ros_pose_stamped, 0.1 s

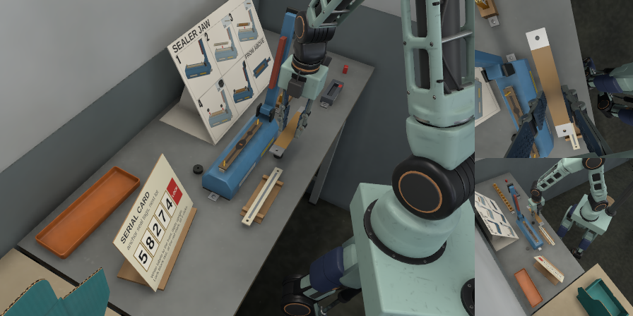R 219 -344 132, 0 0 -100, -91 42 0, 31. Base. Camera 359 462 841, -1 -69 -72, -99 -7 8
pose: {position: {x: 0.2188, y: -0.3444, z: 0.1318}, orientation: {x: 0.539, y: -0.843, z: 0.001, w: 0.001}}
gripper: {position: 0.0307}
base: {forward: 0.0000, left: 0.0000, turn_left: 0.000}

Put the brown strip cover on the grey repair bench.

pose: {position: {x: 0.1767, y: -0.3767, z: 0.1258}, orientation: {x: 0.538, y: -0.843, z: -0.002, w: 0.002}}
gripper: {position: 0.0211}
base: {forward: -0.0001, left: 0.0003, turn_left: 0.000}
